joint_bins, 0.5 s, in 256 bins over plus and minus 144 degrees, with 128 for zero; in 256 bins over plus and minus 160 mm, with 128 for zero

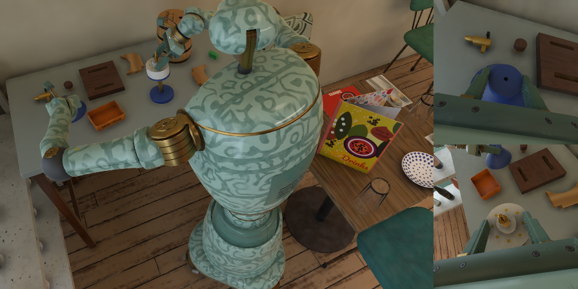R joints 87 31 -75 106 -124 67 -8, 530 18 999, 30 63 -72, 90 -43 0, 60. L joints 75 58 -82 83 -137 27 28, 685 356 877, 80 -18 -58, -22 -98 0, 55. Torso joints 276. Base. Camera -384 491 1850, 45 -38 -81, -63 -78 2

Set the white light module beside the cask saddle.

128 128 128 128 128 128 128 1 128 128 128 128 128 128 128 191 128 128 128 128
